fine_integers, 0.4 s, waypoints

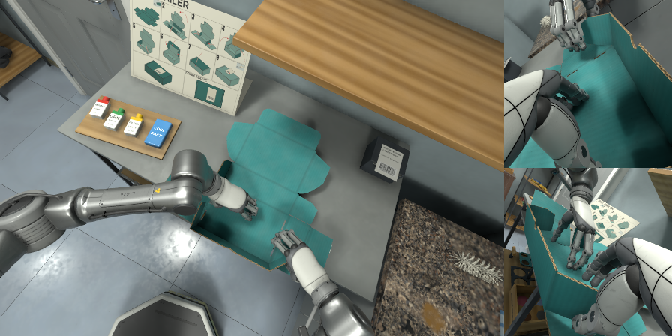R 552 -273 46, 29 33 -90, 64 63 44, 52, tips 13 16 134, 25 84 135, 6 84 136, -11 84 132. L 621 -101 16, 1 -2 -100, -4 100 -2, 104, tips 9 8 133, 25 -113 135, 6 -115 135, -11 -113 132. Base. Camera 452 -132 738, 41 2 -91, 31 -94 12
55169,-27305,4624,11124,27043,6387,5182,1286,1581,13421,2477,8378,13530,637,8389,13579,-1121,8407,13161,62139,-10065,1624,-674,31298,-313,10370,912,802,13263,2490,-11254,13482,584,-11497,13476,-1146,-11287,13171,0,0,0

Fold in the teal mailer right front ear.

56468,-24225,5496,7819,29000,7099,4821,1386,1981,13421,2449,8375,13596,637,8399,13583,-1121,8395,13159,62087,-9992,341,-685,31452,289,10370,906,455,13337,2490,-11267,13494,591,-11705,13673,-1140,-11255,13165,-11,5,-3
